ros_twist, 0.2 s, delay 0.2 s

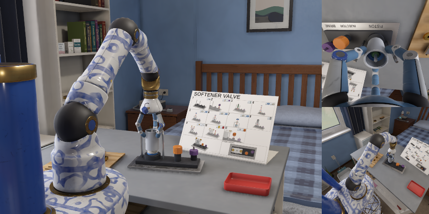R 590 44 138, 0 0 -100, 34 94 0, 50, tips 0 -31 146, 29 17 146, -30 17 146. Base. Camera -644 -573 510, 89 42 -19, 42 -91 -2

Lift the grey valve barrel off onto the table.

twist: {linear: {x: 0.000, y: -0.001, z: 0.138}, angular: {x: 0.00, y: 0.00, z: 0.00}}
gripper: {position: 0.036}
thumb: {thumb_x: 0.000, thumb_y: 0.000, thumb_z: 0.000}
index: {index_x: 0.000, index_y: 0.000, index_z: 0.000}
middle: {middle_x: 0.000, middle_y: 0.000, middle_z: 0.000}
cmd_vel: {linear: {x: 0.000, y: 0.000}, angular: {z: 0.00}}
